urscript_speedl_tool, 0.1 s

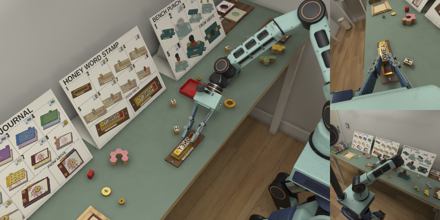R 103 1126 956, -46 62 -64, -81 0 59, 23. Base. Camera 1175, 1 72 69, 100 -1 0

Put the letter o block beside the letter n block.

speedl(in_tool([0.000, 0.000, 0.000, 0.00, 0.00, 0.00]), a=5)
rq_move(181)
set_base([0.000, 0.000, 0.00])
